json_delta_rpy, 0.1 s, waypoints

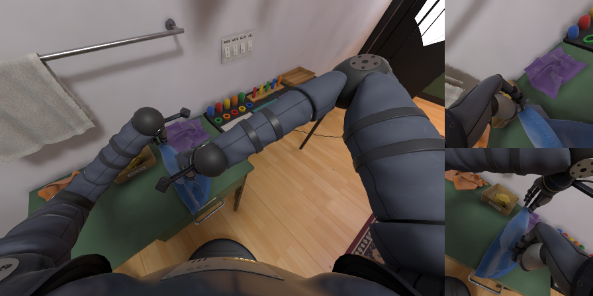R 361 115 1009, -4 9 -100, 79 61 2, 0, tips 14 35 124, 21 50 126, 4 47 125, -13 47 122, -28 49 109. L 513 233 1010, 3 3 -100, -86 -51 -4, 0, tips 15 -40 125, 22 -52 126, 8 -52 127, -12 -47 122, -27 -49 109. Base. Head 0 52. Camera 125 0 1457, 62 0 -79, 0 -100 0

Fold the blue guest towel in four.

{"right": {"position": {"x": -29.2, "y": 37.7, "z": 2.1}, "rotation": {"roll": 0.1, "pitch": 0.1, "yaw": 0.0}, "thumb": {"thumb_x": 4.8, "thumb_y": 34.1, "thumb_z": -16.3}, "index": {"index_x": -2.0, "index_y": -21.5, "index_z": -10.5}, "middle": {"middle_x": 1.7, "middle_y": -9.4, "middle_z": -5.0}, "ring": {"ring_x": 0.0, "ring_y": 0.5, "ring_z": 0.0}, "little": {"little_x": 0.1, "little_y": 0.0, "little_z": 0.0}}, "left": {"position": {"x": -29.2, "y": 38.2, "z": 1.7}, "rotation": {"roll": -0.1, "pitch": 0.1, "yaw": -0.1}, "thumb": {"thumb_x": 4.6, "thumb_y": -36.0, "thumb_z": -19.3}, "index": {"index_x": -3.0, "index_y": 19.9, "index_z": -9.5}, "middle": {"middle_x": -2.8, "middle_y": 13.6, "middle_z": -6.9}, "ring": {"ring_x": 0.3, "ring_y": 0.3, "ring_z": 0.5}, "little": {"little_x": 0.1, "little_y": 0.0, "little_z": 0.0}}, "head": {"pan": 1.0, "tilt": -0.3}}
